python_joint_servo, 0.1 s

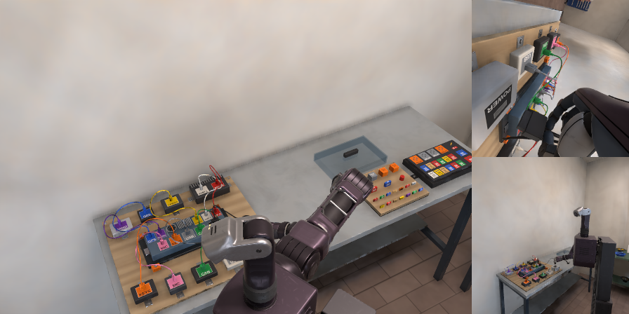R joints 0 92 -65 110 90 47 -90, 375 -396 120, 83 -39 -40, 45 89 7, 0, tips 14 31 91, 17 44 92, 6 38 53, -9 36 47, -19 35 42. Torso joints 775. Base. Camera -255 376 1311, 51 -56 -65, -77 -63 -6
arm.servo_j([-0.004, 1.603, -1.132, 1.923, 1.575, 0.825, -1.563])
arm.gripper.move(0.000)
arm.move_thumb(0.014, 0.031, 0.091)
arm.move_index(0.017, 0.044, 0.092)
arm.move_middle(0.006, 0.038, 0.053)
arm.move_ring(-0.009, 0.036, 0.047)
arm.move_little(-0.019, 0.035, 0.042)
torso.move(0.775)
base.move(0.000, 0.000, 0.000)

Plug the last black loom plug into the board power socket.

arm.servo_j([-0.007, 1.497, -1.132, 1.822, 1.548, 0.877, -1.491])
arm.move_thumb(0.015, 0.037, 0.088)
arm.move_index(0.017, 0.038, 0.089)
arm.move_little(-0.018, 0.034, 0.043)
